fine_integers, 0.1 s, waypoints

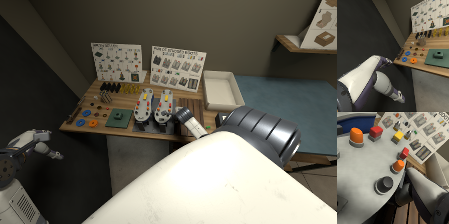R 394 -354 13, 6 6 -100, 72 -70 0, 25, tips 15 19 125, 15 74 125, 6 44 74, -10 40 66, -22 39 59. L 496 198 253, 18 -9 -98, -98 -8 -18, 96, tips 15 12 123, 21 -106 124, 4 -106 125, -13 -107 122, -28 -104 102. Base. Head -40 54. Camera 106 -46 671, 45 -37 -81, -64 -77 0
39411,-35399,1338,-28576,-12100,-1196,2461,1468,1945,12473,1517,7436,12524,640,4375,7429,-990,4030,6568,-2167,3887,5916,49642,19778,25312,-22515,20859,-3075,9600,1510,1202,12308,2107,-10567,12423,400,-10621,12530,-1251,-10689,12155,-2811,-10438,10222,0,0,0,-6895,9479

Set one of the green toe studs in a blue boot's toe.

39424,-35525,870,-28657,-12082,-1203,2463,1457,1966,12472,1503,7541,12520,637,4377,7441,-1004,4010,6533,-2085,3952,5936,49668,19750,25294,-22549,20926,-2952,9600,1510,1202,12308,2107,-10566,12423,400,-10619,12530,-1251,-10691,12154,-2811,-10437,10222,-5,3,0,-6770,9478
